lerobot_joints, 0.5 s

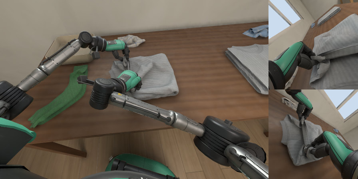R joints 54 -5 -77 100 -11 -113 82, 427 133 860, 26 -6 -96, 94 -20 27, 1, tips 14 34 124, 20 51 126, 2 50 126, -12 47 121, -28 48 109. L joints 49 51 -38 85 100 -50 -49, 607 205 860, 22 -29 -93, -54 76 -37, 1, tips 14 -32 124, 20 -49 125, 2 -48 126, -12 -47 122, -28 -49 110. Torso joints 211. Base. Head 15 45. Camera 147 21 1250, 56 18 -81, 26 -97 -4
{"right_j1.pos": 54.4, "right_j2.pos": -5.4, "right_j3.pos": -77.3, "right_j4.pos": 100.2, "right_j5.pos": -10.8, "right_j6.pos": -113.1, "right_j7.pos": 82.0, "right_grip.pos": 1, "right_thumb_x.pos": 13.9, "right_thumb_y.pos": 34.2, "right_thumb_z.pos": 124.3, "right_index_x.pos": 20.5, "right_index_y.pos": 51.3, "right_index_z.pos": 125.8, "right_middle_x.pos": 1.6, "right_middle_y.pos": 49.5, "right_middle_z.pos": 126.3, "right_ring_x.pos": -12.4, "right_ring_y.pos": 47.3, "right_ring_z.pos": 121.4, "right_little_x.pos": -27.9, "right_little_y.pos": 48.5, "right_little_z.pos": 109.3, "left_j1.pos": 49.1, "left_j2.pos": 50.5, "left_j3.pos": -38.3, "left_j4.pos": 85.5, "left_j5.pos": 99.5, "left_j6.pos": -49.6, "left_j7.pos": -48.7, "left_grip.pos": 1, "left_thumb_x.pos": 14.0, "left_thumb_y.pos": -32.5, "left_thumb_z.pos": 123.9, "left_index_x.pos": 20.0, "left_index_y.pos": -49.1, "left_index_z.pos": 125.0, "left_middle_x.pos": 2.0, "left_middle_y.pos": -47.8, "left_middle_z.pos": 125.7, "left_ring_x.pos": -12.5, "left_ring_y.pos": -47.3, "left_ring_z.pos": 122.1, "left_little_x.pos": -27.9, "left_little_y.pos": -49.1, "left_little_z.pos": 109.5, "t1.pos": 211.3, "forward.pos": 0.0, "left.pos": 0.0, "turn_left.pos": 0.0, "pan.pos": 15.0, "tilt.pos": 44.9}

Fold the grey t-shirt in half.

{"right_j1.pos": 54.3, "right_j2.pos": -5.5, "right_j3.pos": -77.4, "right_j4.pos": 99.8, "right_j5.pos": -10.8, "right_j6.pos": -112.9, "right_j7.pos": 82.1, "right_grip.pos": 0, "right_thumb_x.pos": 18.5, "right_thumb_y.pos": 62.8, "right_thumb_z.pos": 112.1, "right_index_x.pos": 19.2, "right_index_y.pos": 31.8, "right_index_z.pos": 116.5, "right_middle_x.pos": 4.6, "right_middle_y.pos": 39.2, "right_middle_z.pos": 120.7, "right_ring_x.pos": -12.4, "right_ring_y.pos": 47.2, "right_ring_z.pos": 121.4, "right_little_x.pos": -27.9, "right_little_y.pos": 48.5, "right_little_z.pos": 109.3, "left_j1.pos": 51.0, "left_j2.pos": 52.3, "left_j3.pos": -42.0, "left_j4.pos": 85.3, "left_j5.pos": 102.8, "left_j6.pos": -47.6, "left_j7.pos": -49.9, "left_grip.pos": 0, "left_thumb_x.pos": 17.7, "left_thumb_y.pos": -61.0, "left_thumb_z.pos": 112.3, "left_index_x.pos": 19.5, "left_index_y.pos": -32.9, "left_index_z.pos": 117.7, "left_middle_x.pos": 4.7, "left_middle_y.pos": -38.8, "left_middle_z.pos": 120.6, "left_ring_x.pos": -12.4, "left_ring_y.pos": -47.8, "left_ring_z.pos": 121.9, "left_little_x.pos": -27.5, "left_little_y.pos": -49.9, "left_little_z.pos": 109.5, "t1.pos": 211.6, "forward.pos": -0.1, "left.pos": 0.3, "turn_left.pos": 0.0, "pan.pos": 15.0, "tilt.pos": 44.9}
